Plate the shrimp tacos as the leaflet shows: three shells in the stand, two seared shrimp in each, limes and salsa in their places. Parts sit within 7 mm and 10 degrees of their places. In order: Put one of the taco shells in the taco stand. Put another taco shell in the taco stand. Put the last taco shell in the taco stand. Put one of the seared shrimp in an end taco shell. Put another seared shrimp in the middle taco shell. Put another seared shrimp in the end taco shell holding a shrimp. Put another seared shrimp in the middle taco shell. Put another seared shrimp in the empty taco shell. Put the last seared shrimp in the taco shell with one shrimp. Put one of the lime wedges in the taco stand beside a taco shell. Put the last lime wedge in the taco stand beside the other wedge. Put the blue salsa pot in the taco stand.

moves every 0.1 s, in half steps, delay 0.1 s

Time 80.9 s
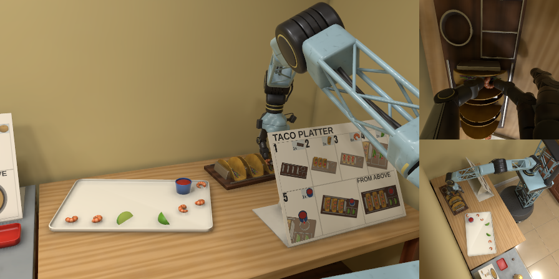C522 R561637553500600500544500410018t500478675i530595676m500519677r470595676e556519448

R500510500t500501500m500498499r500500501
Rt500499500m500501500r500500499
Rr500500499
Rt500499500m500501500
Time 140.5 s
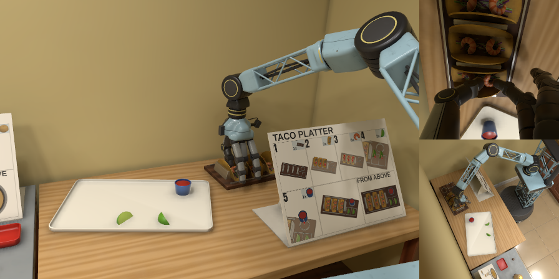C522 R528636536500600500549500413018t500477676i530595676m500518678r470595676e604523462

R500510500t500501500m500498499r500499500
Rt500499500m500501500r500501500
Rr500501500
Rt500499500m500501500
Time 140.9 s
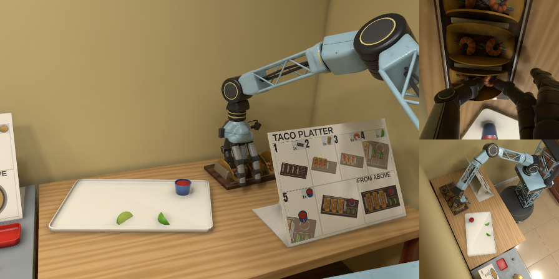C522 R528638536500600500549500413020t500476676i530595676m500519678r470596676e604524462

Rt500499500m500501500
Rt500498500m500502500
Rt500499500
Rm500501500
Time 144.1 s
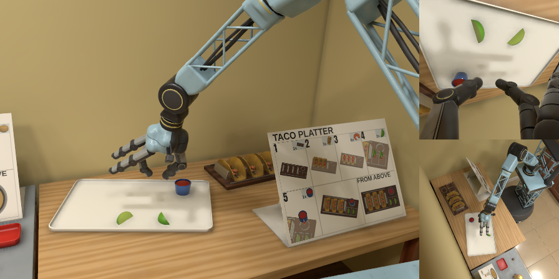C522 R465621485479595523402479497027t500474676i530625657m500524678r470624657e557484420

R425506445459568488500
R425514445465566484500
R425524445473556482500
R433534451481542485500
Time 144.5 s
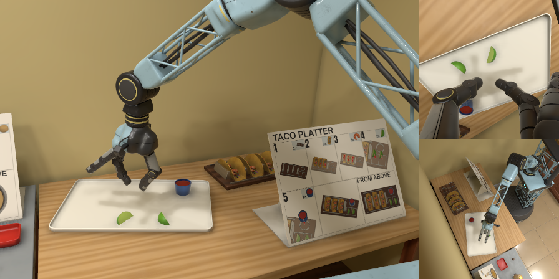C522 R452623475493600507409491540027t500474676i530625657m500524678r470624657e545492421

R459536467489524490500
R483528485
R497516496
R498508499500500500500
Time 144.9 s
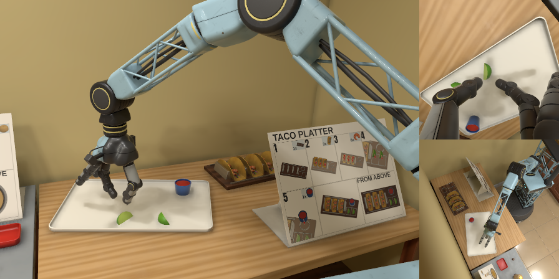C522 R444630469500600500415500553027t500474676i530625657m500524678r470624657e533503420

R498504499
hold
hold
R502510501
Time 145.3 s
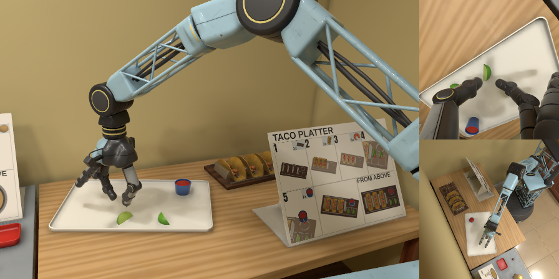C522 R444630469500600500416500554027t500474676i530625657m500524678r470624657e532503420

R503524499500502500500
R504544500500504500500
R503552499499504502500
R503550499
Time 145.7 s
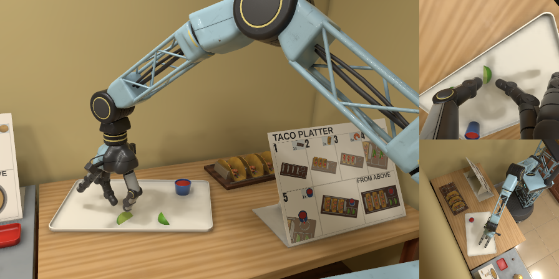C522 R445637469500600500417500555027t500474676i530625657m500524678r470624657e531507422

R501538498
R500524500
R500516500
R500510500
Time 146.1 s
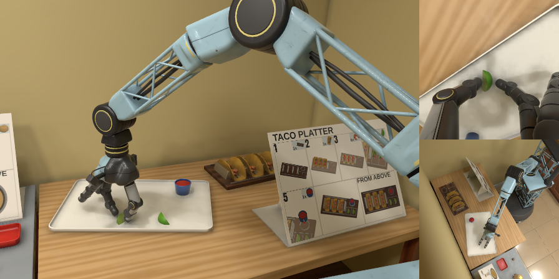C522 R445643469500600500417500555027t500474676i530625657m500524678r470624657e529509423

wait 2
Rt500503500m500497500
Rt500505500m500496500
Rm500496500
R500506500t500505500m500496500
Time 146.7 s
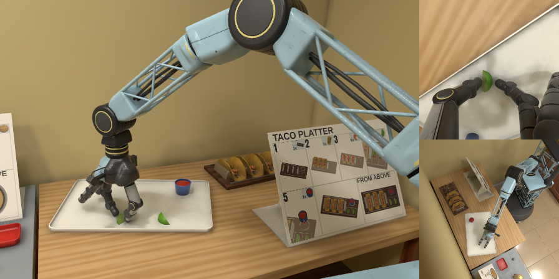C522 R445643469500600500417500555024t500475676i530625657m500522678r470624657e529510423

Rt500505500m500496500
Rt500505500m500496500
Rt500505500m500496500
Rt500505500m500496500
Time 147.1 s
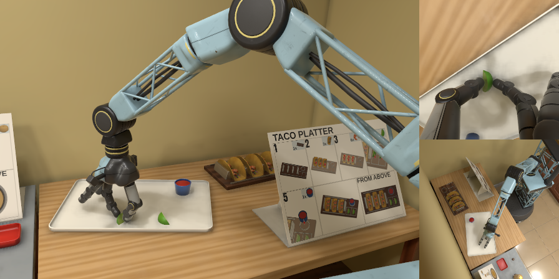C522 R445643469500600499417500555015t500479676i530625657m500517678r470624657e529510423

Rt500501500m500499500
Rt500504498i500499501m500495498r500498502
Rt500505498i500496504m500493497r500493506
Rt500506498i500494505m500492497
Ri500494505m500493498r500493506
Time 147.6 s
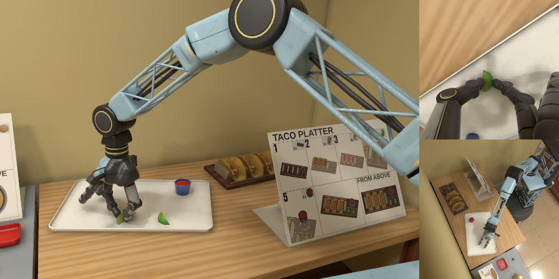C522 R445643469500600499417500555012t500480676i530621660m500515678r470619661e529510423

Ri500495504r500493505
Ri500494504r500495504
Ri500495504r500498502
Ri500495503r500497502
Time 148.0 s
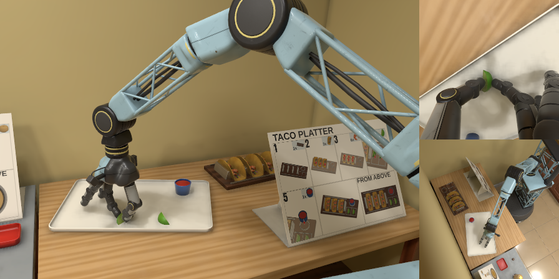C522 R445643469500600500417500555011t500480676i530614665m500515678r470614666e529510423

Ri500495503r500500499
R500504500i500497502r500502499
Ri500497502
R500500500
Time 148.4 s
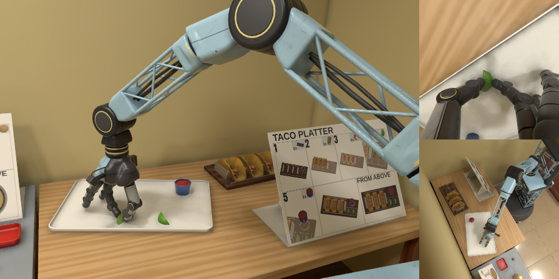C522 R445643469500600500417500555011t500480676i530610668m500515678r470611668e529510423

R500494500
R500478500r500499500
R504458505502504501500i500498501r500498502
R518434516503518504500t500504499i500497501m500495498r500496502
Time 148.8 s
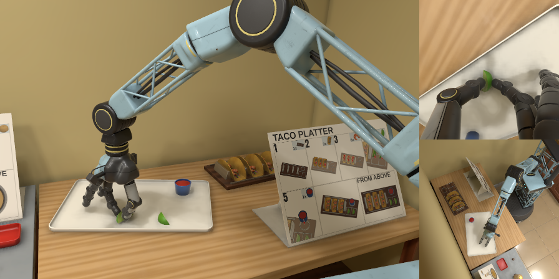C522 R445641469499600500417500556011t500481676i530608669m500515678r470613666e530509423

R537420533505534507500i500498501r500496503
R556428552509552514500r500497502
R570450566510564519500t500505498i500499501m500493497r500496503
R576474571513570523500i500497502r500497502
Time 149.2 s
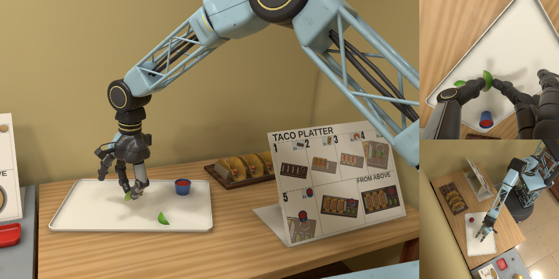C522 R453627477493600505435492576011t500481676i530606670m500515678r470610669e537497419

R577486572512572524500t500506498i500498501
R581494569513572527500
R582498572511570531500i500502499r500501499
R583500570510568532500
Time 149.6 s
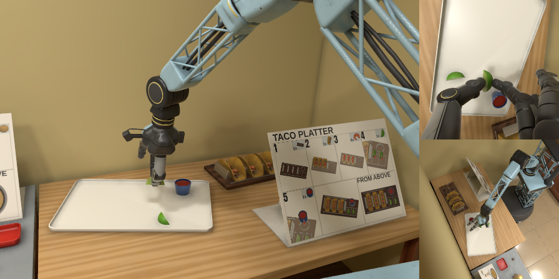C522 R468624491482596520482477596011t500481676i530604672m500515678r470607670e545487415

R583500570508570531500i500503498
R582502568505570530500r500499500
R584500569499570529500
R588500569493568526500
